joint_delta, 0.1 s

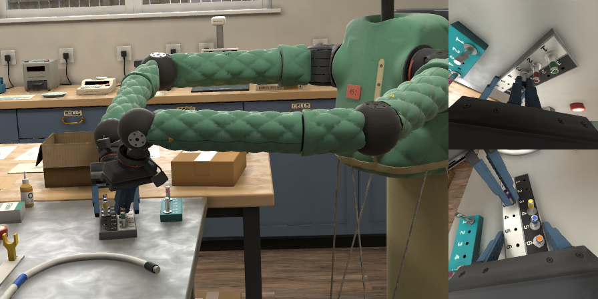R joints 93 28 -104 77 -68 35 -24, 998 1 19, 33 62 -71, 88 -47 0, 80. L joints 84 23 -79 60 101 -78 -54, 1020 71 44, 2 -43 -90, 100 3 1, 8. Torso joints 570. Camera 1785 1499 511, -58 -79 -21, -80 60 -4

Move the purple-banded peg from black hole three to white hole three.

R500497495497497502504490 L496497499495498500497492
